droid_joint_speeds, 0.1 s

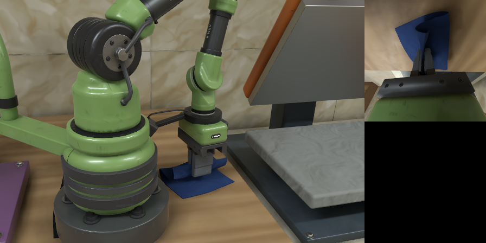R joints 19 54 142 5 -18 18, 179 -63 29, 0 0 -100, 54 84 0, 3. Camera -359 -327 369, 80 46 -38, 50 -86 3

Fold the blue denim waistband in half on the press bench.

[0.00, 0.01, 0.00, 0.00, -0.01, 0.00, 0.54]
